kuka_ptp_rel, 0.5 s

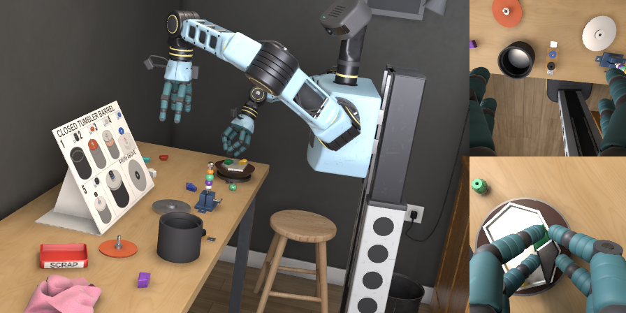R joints 83 104 -101 116 -69 52 -147, 386 -376 90, 29 44 -85, 83 -56 0, 2, tips 19 -10 130, 19 8 129, -19 16 131, -19 -16 131. L joints 133 41 -115 88 -59 97 -48, 481 213 345, 0 0 -100, 0 -100 0, 112, tips 19 66 131, 19 -66 131, -19 -66 131, -19 66 131. Torso joints 641. Base. Camera 181 1751 719, 8 -95 -29, -99 -12 12

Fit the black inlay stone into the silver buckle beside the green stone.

R: PTP_REL {A1 -1.17, A2 -0.99, A3 -1.46, A4 -0.99, A5 0.15, A6 -2.35, A7 -1.31}
R: GRIP(2.0)
